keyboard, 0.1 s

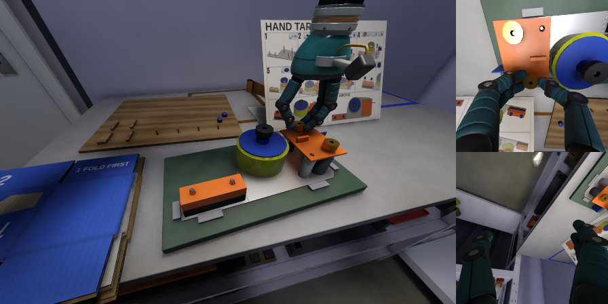R 331 -20 6, 26 94 22, -66 0 75, 126, tips 0 -75 146, 12 74 147, -12 74 147. L 149 156 284, 0 100 2, -99 0 -17, 18, tips 0 18 145, 12 -16 147, -12 -19 147. Base. Head 28 40. Camera 255, 0 64 77, 100 0 0

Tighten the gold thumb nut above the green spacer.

L> a1 r1 q3 z5 thumb 0 1 0
